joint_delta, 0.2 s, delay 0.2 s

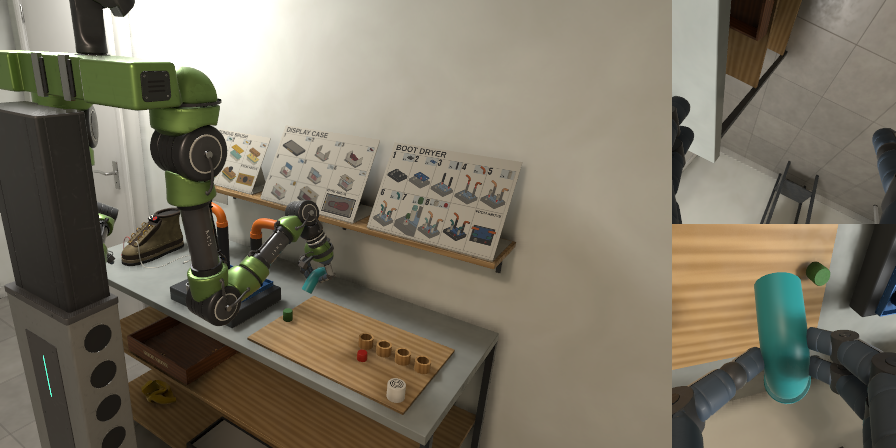R joints 7 0 121 -21 -100 -100, 503 -262 1028, 30 30 -91, -9 95 29, 25, tips 0 -21 143, 12 22 146, -12 22 147. L joints 47 -20 122 -28 -111 -35, 230 477 927, 21 38 -90, -94 -18 -29, 126, tips 0 75 145, 12 -74 147, -12 -74 147. Torso joints 737. Base. Camera -609 -1021 1700, 80 50 -35, 54 -84 4

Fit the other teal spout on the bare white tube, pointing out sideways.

R273540485356489266485t500534482i500468485m500467483 L501500500500500499500 B500500500
